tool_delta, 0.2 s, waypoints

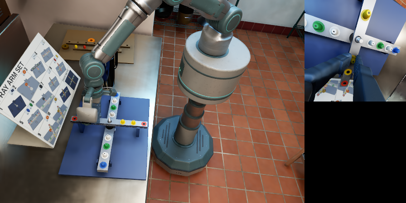R -159 780 542, 0 98 -22, -2 -22 -98, 12. Base. Camera 1777, 7 76 64, 100 -10 0

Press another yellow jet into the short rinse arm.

R500501499500500500510 B500500500
